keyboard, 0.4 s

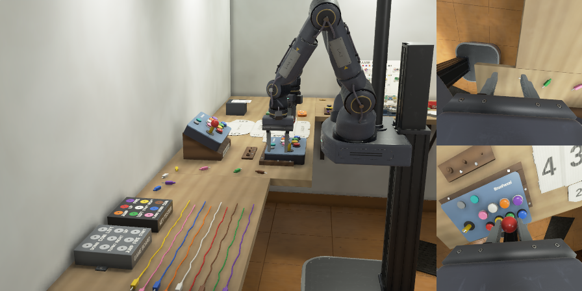R 313 499 2115, 0 100 0, 46 0 89, 33. L 209 516 1738, 0 100 0, -98 0 19, 50. Base. Camera 640, 0 28 96, 100 2 0

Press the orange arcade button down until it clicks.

R> a7 f1 s42 q16 x33 L> a11 f6 s56
